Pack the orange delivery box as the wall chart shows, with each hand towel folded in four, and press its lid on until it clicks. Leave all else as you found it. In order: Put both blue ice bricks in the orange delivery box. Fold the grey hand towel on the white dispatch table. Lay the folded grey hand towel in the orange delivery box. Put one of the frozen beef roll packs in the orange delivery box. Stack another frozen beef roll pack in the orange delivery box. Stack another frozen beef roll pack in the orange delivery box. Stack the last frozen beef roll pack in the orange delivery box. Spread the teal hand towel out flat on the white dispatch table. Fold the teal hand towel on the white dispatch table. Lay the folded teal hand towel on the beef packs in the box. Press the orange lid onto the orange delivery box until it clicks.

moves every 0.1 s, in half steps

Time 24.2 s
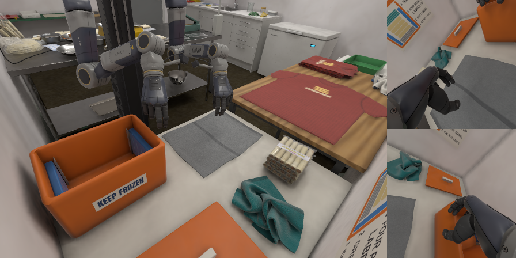C538 R478598383500600499522499402044t515517624i524576625m506576625r490540566l479539559e404581432 L531614428500600498478502597044t515483624i523424625m506424625r490460566l479461559e481583513

R547586536499468498500 L575550556499468498500
R547584536499468498500 L575550556499468498500
R547584536499468498500 L571548554501468497500
R543582534499468498500 L569546551501468497500
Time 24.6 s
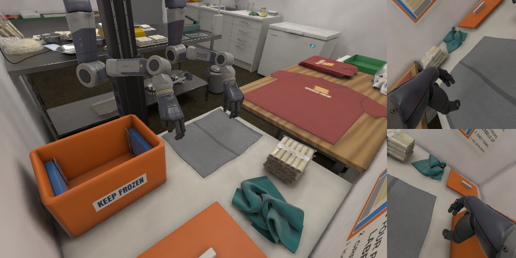C538 R489617391500600499545499411044t515517624i524576625m506576625r490540566l479539559e402582436 L547625440501600498455502589044t515483624i523424625m506424625r490460566l479461559e479583515

R541574530499470498500e498500494 L565544548500470500500
R534562526499476498500e503498486 L553534542500476500500
R524546518499482498500 L540526531499482498500
R515530512499488498500 L526516521499488498500
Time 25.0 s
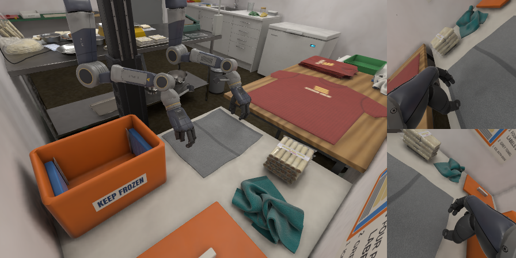C538 R497631396501600499561498421044t515517624i524576625m506576625r490540566l479539559e402581435 L560633449501600498439502579044t515483624i523424625m506424625r490460566l479461559e480583514

R508516509501494497500 L512508511502494499500
L503502505502496499500
R498500501500500500500
hold
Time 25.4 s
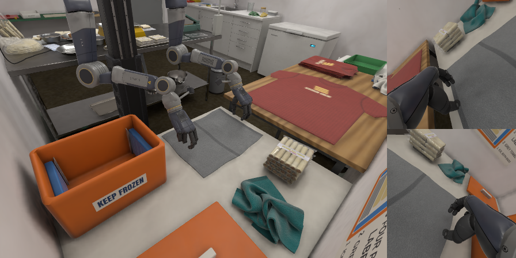C538 R498634397502600499563498423044t515517624i524576625m506576625r490540566l479539559e402581434 L562635451501600498436502577044t515483624i523424625m506424625r490460566l479461559e480583514

hold
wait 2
L497498499
R496500498 L496500498
hold
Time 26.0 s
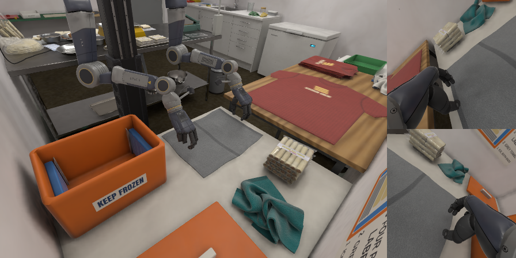C538 R498634397502600499563498423044t515517624i524576625m506576625r490540566l479539559e402581434 L561635450501600498436502577044t515483624i523424625m506424625r490460566l479461559e480583514

L497498499
hold
hold
R498506501 L498506501
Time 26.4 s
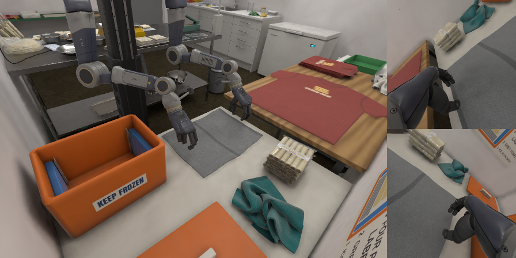C538 R498634397502600499563498423044t515517624i524576625m506576625r490540566l479539559e402581434 L561635450501600498436502577044t515483624i523424625m506424625r490460566l479461559e480583514

R498516501 L498516501
R497530502 L498528501
R497538502 L500536500
R497538502 L498536501
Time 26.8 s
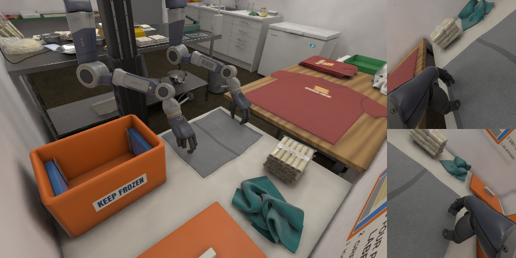C538 R497641397501600499563498423044t515517624i524576625m506576625r490540566l479539559e402581434 L561642450501600498436502577044t515483624i523424625m506424625r490460566l479461559e481583514

R498532501 L498530501
R498522501 L498518501
R498512501 L498510501
hold
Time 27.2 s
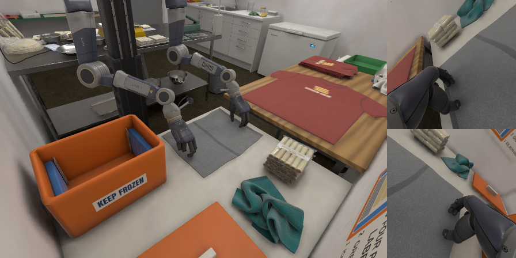C538 R497645397502600499563498423044t515517624i524576625m506576625r490540566l479539559e403581434 L561645450502600498436502577044t515483624i523424625m506424625r490460566l479461559e481583513

Lm501500500
Rt500504500i500496500m500496500 Lt500496500i500504500m501504500
Rt500505500 Lt500495500m500505500
Ri500496500m500495500 Li500504500
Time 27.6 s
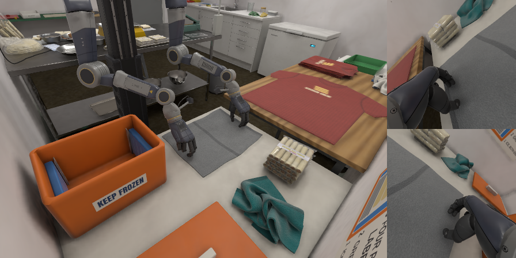C538 R497645397502600499563498423039t515519624i524573625m506573625r490540566l479539559e403581434 L561645450502600498436502577038t515480624i523427625m506428625r490460566l479461559e481583513

Rt500505500i500496500m500495500 Lt500495500i500504500m500505500
Rt500505500i500496500 Lt500496500i500504500m500505500
Ri500496500m500495500 Lt500496500i500504500m500505500
R497502499t500505500i500496500m500495500 Lt500495500i500504500m500505500
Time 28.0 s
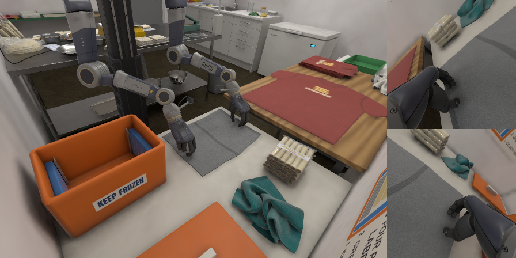C538 R497645397502600499563498423030t515523625i524569625m506568625r490540566l479539559e403581434 L561645450502600498436502577030t515477625i523432625m506433625r490460566l479461559e481583513

Rt500505500i500496500m500495500 Lt500495500i500504500m500505500
Rt500506500i500495500m500495500 Lt500495500i500505500m500505500
Rt500506500i500495500m500495500 Lt500495500i500505500m500505500
Rt500507500i500495500m500495500 Lt500494500i500505500m500505500
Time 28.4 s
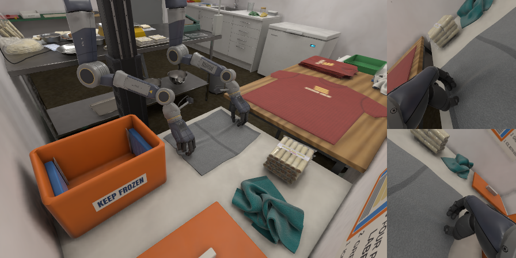C538 R497645397502600499563498423022t515527625i524564626m506563626r490540566l479539559e403581434 L561645450502600498436502577020t515473625i523437625m506438625r490460566l479461559e481583513

Rt500507500i500495500m500494500 Lt500494500i500505500m500505500
Rt500508499i500494499m500494499 Lt500495500i500505500m500505500
Rt500509499i500494500m500494500 Lt500494500i500505500m500505500
Rt500508499i499494500m500494500 Lt500494500i500506500m500506500
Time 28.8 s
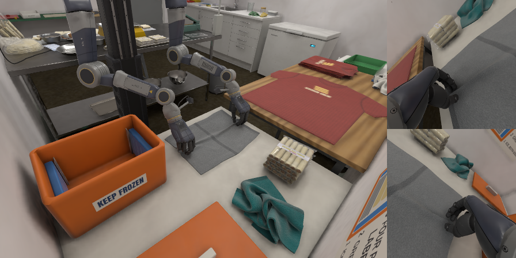C538 R497645397502600499563498423009t516534625i524559626m506557626r490540566l479539559e403581434 L562645450502600498436503577010t516468625i524442626m506443626r490460566l479461559e481583513

Rt499506500i499494500m500494500 Lt499493499i500506499m500506499
Rt499506499i499492499m500493499 Li500507499m500507499
Rt499507499i500492499m500493499 Lt499497499i500506499m500507499
Rt499504499i500496499m500494500 Li500506500
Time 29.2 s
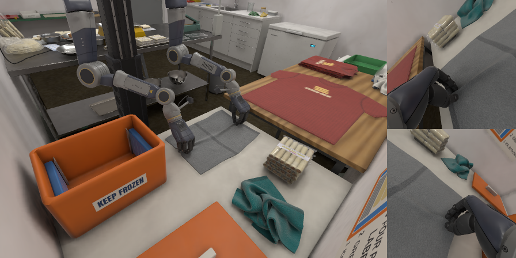C538 R498645397502600499563497423003t516535626i525555627m507550626r490540566l479539559e403581434 L562645450502600498436503577004t516468625i524448626m507449626r490460566l479461559e481583513

Rt500515495i498491497m499495497r500500499l500501499 Li499506499m500505499
Rt502527489i496486494m498489493r500500497l501501498 Lt499494499i499502500m499502499
Rt503535484i495482492m498486490l501501497 Lt501482495i498506497m499507496r500500499l500499499
Rm500487492r500500497 Lt502471489i496511495m498512493r500500497l500500498
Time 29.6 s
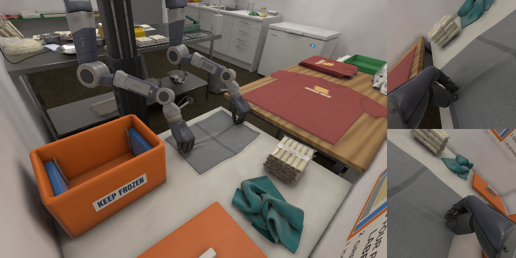C538 R498645397502600499563498423000t516541624i526554626m505542621r490540563l479540557e403581434 L561645450502600498436502577001t516466625i524450625m507451626r490460565l479461559e481583513

Rr500500497l500500498 Lt503465485i495515493m498516491l501500497
Rm500494497r500500497l500500498 Li496514493r500500497l501500497
Rt503528486i492483493r500500497l500500498 Lt503467485r500500497
Rr500501497l500501498 Li493512494l500500498
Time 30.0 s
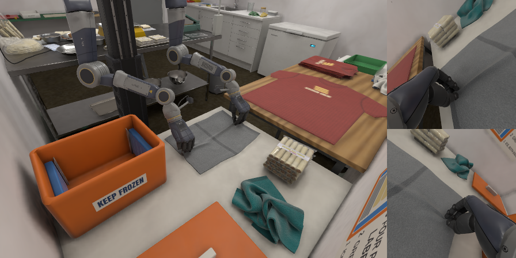C538 R498645397502600499563498423000t515543624i524556627m505542621r490540560l479540554e403581434 L561645450502600498436502577000t517464625i527451625m506452625r490460561l479461556e481583513

Rl500501498 Lr500500497l500500498
Ri497480491r500501497l500501498 Ll500499498
Ri498479491l500501498 Lr500499497l500499498
Rr500501498l500501498 Ll500499498
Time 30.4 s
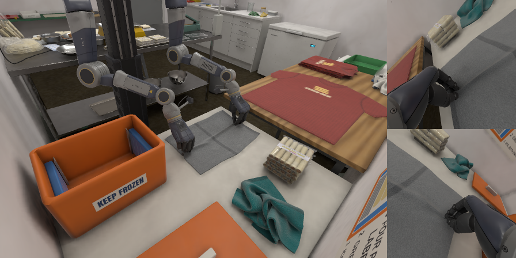C538 R498645397502600499563498423000t516547622i524556627m505539620r490541557l478541552e403581434 L561645450502600498436502577000t517464625i527451625m506452625r490459558l479460553e481583513

R497500502t502523488i493481492 L499500503
R494490502t503519490i498482492m500497498r500501499 L496490505r499499498l500499499
R491474504r499501499 L494474509l500499499
R489452509 L493452512
